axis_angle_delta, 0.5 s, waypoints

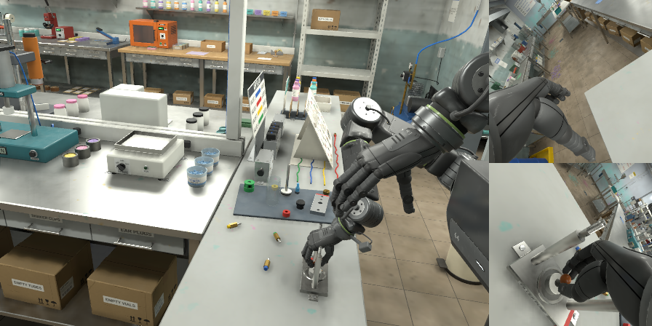R 460 -81 52, 0 -16 -99, 100 1 0, 13, tips 13 26 104, 19 52 105, 5 51 105, -8 34 53, -18 33 48. L 487 300 454, 0 0 -100, -100 0 0, 81, tips 13 10 103, 18 -89 104, 3 -90 105, -11 -90 102, -24 -88 86. Base. Camera 665 771 719, 0 -91 -41, -100 -3 5

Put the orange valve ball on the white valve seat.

right position: 0.0 -0.1 -0.3; rotation: 0.05 -0.35 0.93 0.2; gripper: 0.9; thumb: 0.0 0.2 0.0; index: 0.0 -0.1 0.0; middle: 0.0 -0.1 -0.1; ring: 0.0 0.0 0.0; little: 0.0 0.0 0.0
left position: -0.1 0.0 0.0
base: 0.0 0.0 0.0
